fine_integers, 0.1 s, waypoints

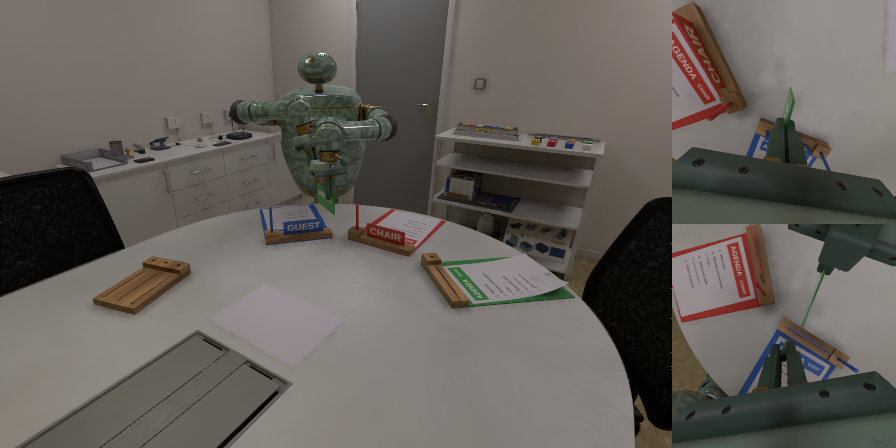R 516 104 266, 9 29 -95, 95 -31 -1, 9. L 640 185 208, 1 0 -100, 62 -79 0, 2. Base. Camera 1809 497 632, -89 -22 -40, -24 97 0
51642,10371,26597,-23739,-17203,-3631,861,64032,18531,20794,-29677,-10257,-101,199,0,0,0

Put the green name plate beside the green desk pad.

51629,10446,26591,-23750,-17212,-3619,0,64014,18552,20728,-29717,-10378,-107,0,1443,10850,-461
